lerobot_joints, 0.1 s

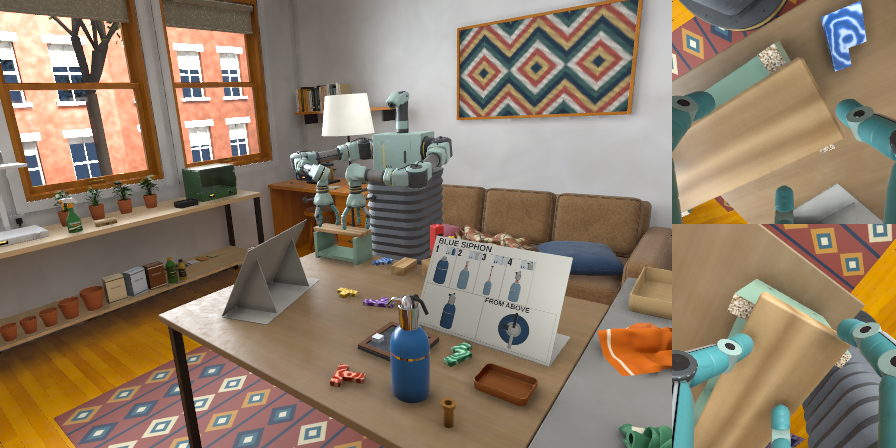R joints 82 46 -94 112 -129 100 39, 436 -219 168, -1 0 -100, -100 5 1, 86, tips 0 -37 148, 50 27 150, -53 27 150. L joints 77 10 -85 95 -140 115 132, 444 -26 177, -1 0 -100, 7 100 0, 108, tips 0 55 148, 58 -34 147, -55 -31 147. Torso joints 411. Base. Camera 2078 1040 705, -78 -57 -26, -57 82 -7
{"right_j1.pos": 82.4, "right_j2.pos": 46.3, "right_j3.pos": -94.3, "right_j4.pos": 112.5, "right_j5.pos": -129.0, "right_j6.pos": 100.5, "right_j7.pos": 38.7, "right_grip.pos": 60, "right_thumb_x.pos": 0.0, "right_thumb_y.pos": -36.7, "right_thumb_z.pos": 147.7, "right_index_x.pos": 49.9, "right_index_y.pos": 27.3, "right_index_z.pos": 150.4, "right_middle_x.pos": -52.9, "right_middle_y.pos": 26.5, "right_middle_z.pos": 149.7, "left_j1.pos": 76.8, "left_j2.pos": 9.7, "left_j3.pos": -84.7, "left_j4.pos": 94.6, "left_j5.pos": -140.0, "left_j6.pos": 115.0, "left_j7.pos": 132.0, "left_grip.pos": 76, "left_thumb_x.pos": 0.0, "left_thumb_y.pos": 54.7, "left_thumb_z.pos": 147.5, "left_index_x.pos": 58.5, "left_index_y.pos": -34.4, "left_index_z.pos": 147.0, "left_middle_x.pos": -54.9, "left_middle_y.pos": -31.3, "left_middle_z.pos": 147.3, "t1.pos": 411.1, "forward.pos": 0.0, "left.pos": 0.0, "turn_left.pos": 0.0}

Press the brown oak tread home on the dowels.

{"right_j1.pos": 85.5, "right_j2.pos": 48.6, "right_j3.pos": -93.6, "right_j4.pos": 114.3, "right_j5.pos": -127.4, "right_j6.pos": 102.6, "right_j7.pos": 37.0, "right_grip.pos": 74, "right_thumb_x.pos": 0.0, "right_thumb_y.pos": -55.1, "right_thumb_z.pos": 146.3, "right_index_x.pos": 57.3, "right_index_y.pos": 31.8, "right_index_z.pos": 145.6, "right_middle_x.pos": -54.1, "right_middle_y.pos": 30.2, "right_middle_z.pos": 146.1, "left_j1.pos": 79.8, "left_j2.pos": 7.2, "left_j3.pos": -87.0, "left_j4.pos": 93.8, "left_j5.pos": -136.3, "left_j6.pos": 112.8, "left_j7.pos": 118.7, "left_grip.pos": 91, "left_thumb_x.pos": 0.0, "left_thumb_y.pos": 72.2, "left_thumb_z.pos": 146.1, "left_index_x.pos": 65.4, "left_index_y.pos": -37.5, "left_index_z.pos": 145.6, "left_middle_x.pos": -64.5, "left_middle_y.pos": -37.1, "left_middle_z.pos": 145.8, "t1.pos": 411.8, "forward.pos": -0.2, "left.pos": -0.1, "turn_left.pos": 0.0}
